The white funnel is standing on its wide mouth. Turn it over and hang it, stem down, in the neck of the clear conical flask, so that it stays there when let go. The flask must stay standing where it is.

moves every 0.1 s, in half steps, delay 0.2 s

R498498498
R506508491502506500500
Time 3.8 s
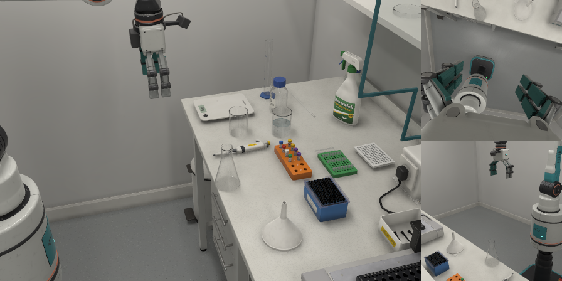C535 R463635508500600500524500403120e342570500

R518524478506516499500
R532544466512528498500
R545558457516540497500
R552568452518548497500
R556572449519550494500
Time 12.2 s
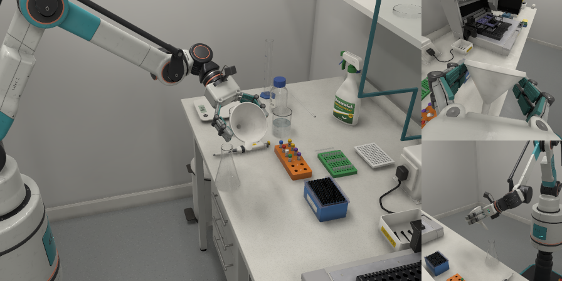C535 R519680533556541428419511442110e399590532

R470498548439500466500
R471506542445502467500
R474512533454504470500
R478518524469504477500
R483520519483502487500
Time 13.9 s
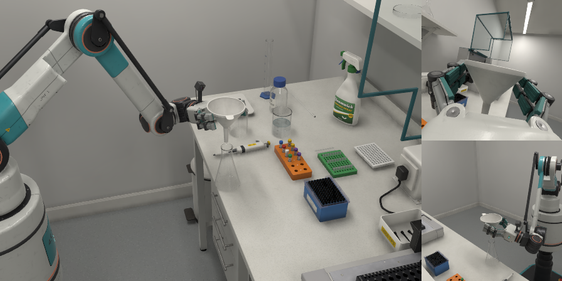C535 R508682550559466427422500438110e415618553

R502520500
R502532500
R500540498
R499544496
R500544498
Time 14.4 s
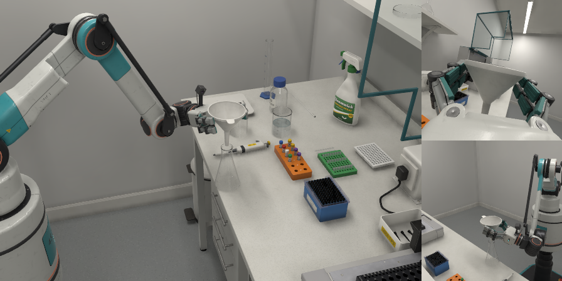C535 R508688551559466427422500438110e418624556

R498540498
R498532498
R497520496
R499514496
R499508496
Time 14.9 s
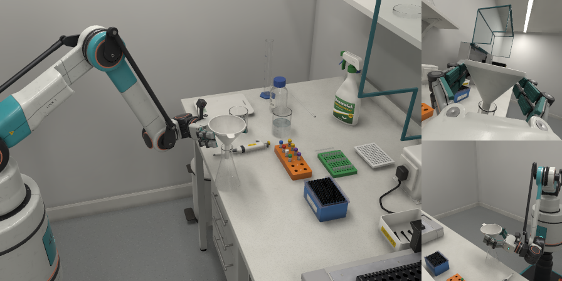C535 R509700551559466427422500438110e421633558

hold
R498498498
R498498498
hold
hold
R499500496
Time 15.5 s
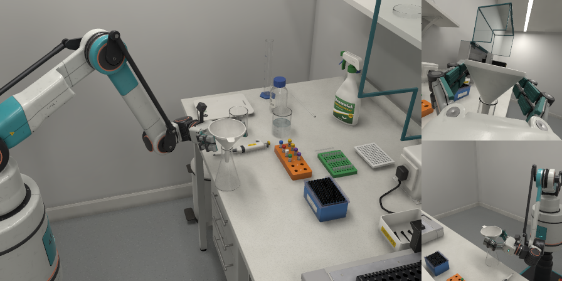C535 R508702551559466427422500438110e421634558

R499500494500500498510
hold
R498498498
hold
hold
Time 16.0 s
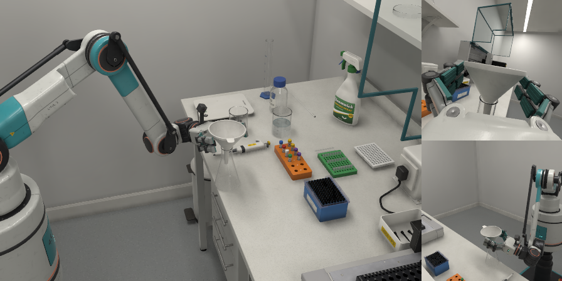C535 R509702550559465427422500438120e422635558

hold
hold
R491496506
R483496517
R473492531
R464486539
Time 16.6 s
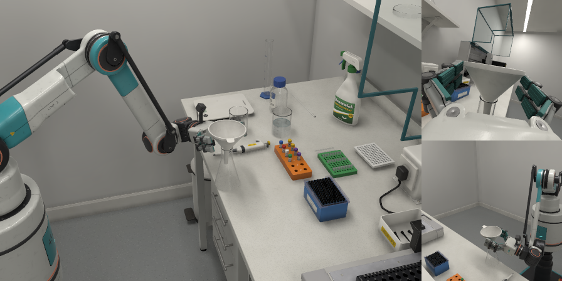C535 R507702552559465427422500437120e420634560

R458478548
R454472551
R455466553
R456462551
R463466541500500500500
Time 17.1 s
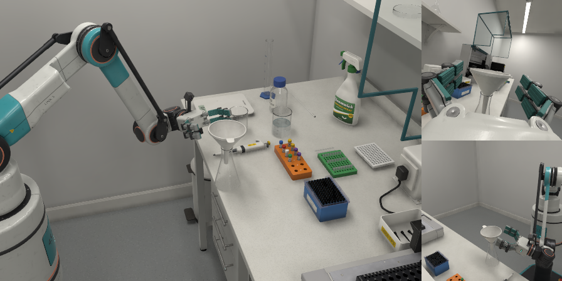C535 R496696566559466427422500437120e412630566

R473472529
R486484515
R494492503
hold
hold
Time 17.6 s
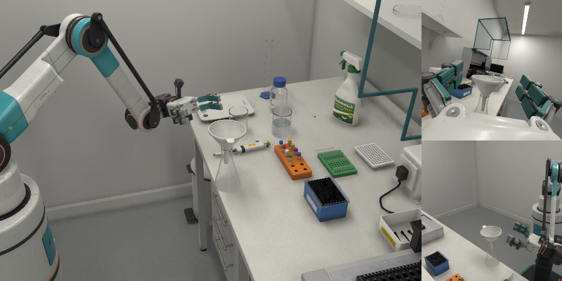C535 R490691574559466427422500437120e407626569

hold
hold
hold
hold
hold
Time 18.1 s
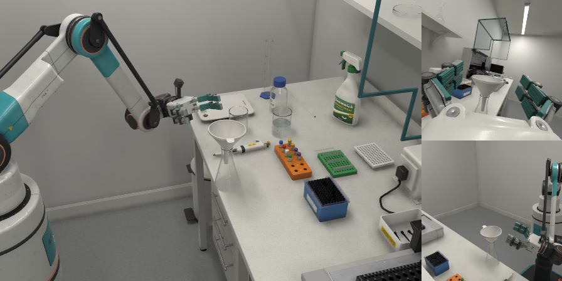C535 R490691574559466427422500437120e407626569

hold
hold
hold
hold
hold
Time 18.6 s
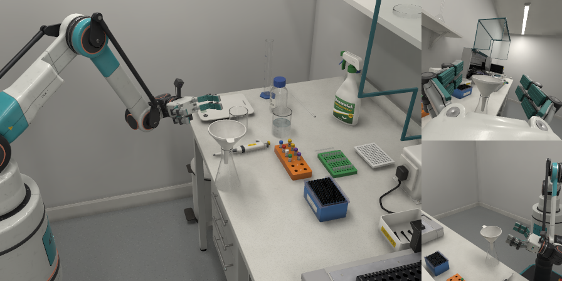C535 R490691574559466427422500437120e407626569

done
